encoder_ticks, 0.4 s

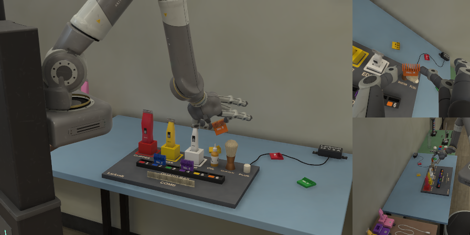R joints 29 33 5 136 -36 -44 75, 583 -87 197, 72 21 -67, 59 -68 43, 42, tips 0 -35 175, 30 111 168, 0 31 178, -30 111 167. Torso joints 868. Base. Camera -472 -1113 732, 61 72 -33, 77 -64 0
2376,2419,2106,3599,1642,1542,2904,42,0,-35,175,30,111,168,0,31,178,-30,111,167,868,0,0,2048

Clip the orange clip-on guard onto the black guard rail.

2605,2530,2090,3610,1497,1229,3151,28,0,-33,176,30,110,168,0,28,177,-30,110,167,868,0,0,2048
